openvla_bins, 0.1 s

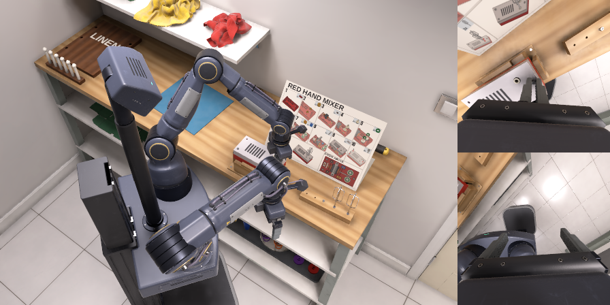R 115 190 1296, 2 61 79, 29 75 -59, 110. L 189 33 1688, 3 61 79, 32 74 -59, 7. Base. Camera 1484, -2 -62 -79

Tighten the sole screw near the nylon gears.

128 128 128 128 128 128 255 128 128 128 129 146 152 0 128 128 128
